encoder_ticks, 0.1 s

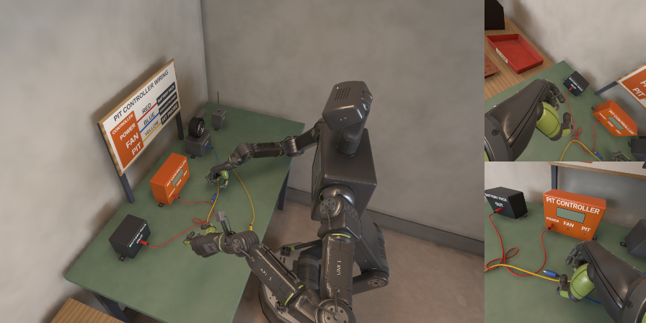R joints 24 28 -34 108 26 -65 59, 515 -87 868, 8 50 -86, 99 -14 2, 13, tips 17 27 106, 17 67 108, 6 44 74, -10 40 66, -22 39 59. L joints 45 89 -45 129 57 -40 124, 476 281 1080, 46 -75 -48, -74 -62 26, 12, tips 17 -28 106, 17 -66 108, 6 -44 74, -10 -40 66, -22 -39 59. Torso joints 434. Base. Camera 235 816 1963, 12 -70 -70, -98 -18 1
2324,2361,1667,3280,2342,1305,2721,13,17,27,106,17,67,108,6,44,74,-10,40,66,-22,39,59,2563,3064,1530,3517,2697,1595,3454,12,17,-28,106,17,-66,108,6,-44,74,-10,-40,66,-22,-39,59,434,0,0,2048

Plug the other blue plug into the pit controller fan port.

2331,2331,1649,3225,2332,1336,2709,20,16,23,106,16,71,108,6,44,74,-10,41,66,-21,39,59,2563,3063,1530,3516,2697,1595,3453,12,17,-27,107,17,-66,108,6,-43,74,-10,-40,66,-21,-39,59,433,0,0,2048
